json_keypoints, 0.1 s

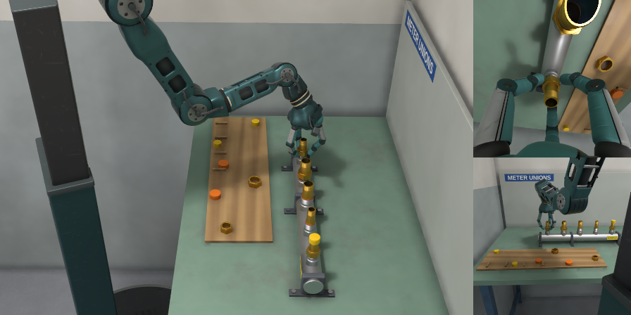R 535 -30 931, -1 0 -100, -77 63 1, 33, tips 0 -24 153, 21 12 152, -22 13 153. Base. Camera -158 -1288 1960, 29 75 -60, 93 -36 0
{"arm": {"points": [536.5, -30.2, 1050.9, 555.6, -47.0, 930.7, 514.9, -13.7, 931.1], "thumb": [0.0, -24.4, 152.8], "index": [20.7, 11.9, 152.1], "middle": [-22.1, 12.8, 153.4]}, "base": [0.0, 0.0, 0.000]}

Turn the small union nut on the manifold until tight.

{"arm": {"points": [536.3, -31.0, 1050.8, 558.8, -38.4, 930.8, 513.9, -23.0, 930.8], "thumb": [0.0, -22.5, 152.6], "index": [16.7, 9.9, 152.1], "middle": [-20.1, 11.8, 152.4]}, "base": [0.2, 0.0, 0.000]}
